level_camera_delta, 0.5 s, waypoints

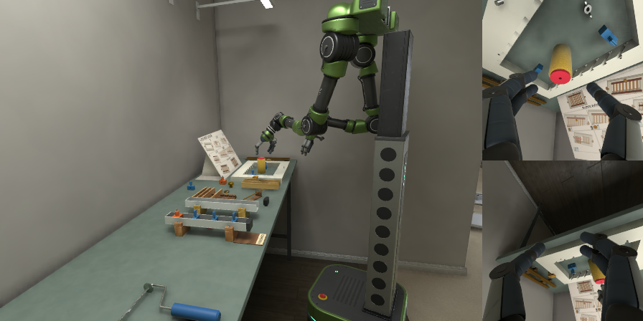R 402 368 1767, -23 96 15, -56 0 -83, 54, tips 0 -36 145, 12 35 147, -12 34 147. L 128 358 1772, -21 91 36, -88 -1 -47, 76, tips 0 47 145, 12 -46 147, -12 -46 146. Base. Camera 507, -1 23 97, 100 4 0

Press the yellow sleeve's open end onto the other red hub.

R499501499500500500501t500500500i500500500m500500500 L499509504500500500499i500500500m500500500 B500500500
